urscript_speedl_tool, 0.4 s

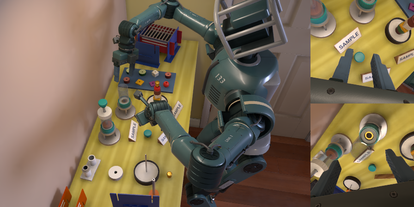R -138 857 935, -13 95 -27, 63 29 72, 78. L -42 898 743, -25 80 54, 85 -9 52, 32. Base. Camera 1075, 0 74 67, 100 0 0

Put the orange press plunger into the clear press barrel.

speedl(in_tool([0.012, 0.048, -0.013, 0.29, -0.03, -0.65]), a=5) # right
rq_move(74) # right
speedl(in_tool([-0.168, -0.060, -0.152, 0.10, -0.53, -0.19]), a=5) # left
rq_move(180) # left
set_base([0.000, 0.000, 0.000])
